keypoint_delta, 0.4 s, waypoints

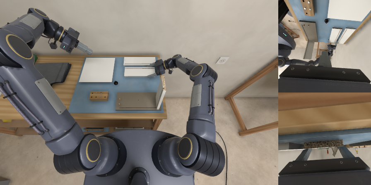R 77 720 607, -86 50 0, 0 0 -100, 90. L -261 433 500, 71 71 0, 0 0 100, 0. Base. Head 0 60. Camera 746, 0 87 50, 100 0 0

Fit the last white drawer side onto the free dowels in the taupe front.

R493435494493493483507507504 L500500500500500504500500495 B500500500
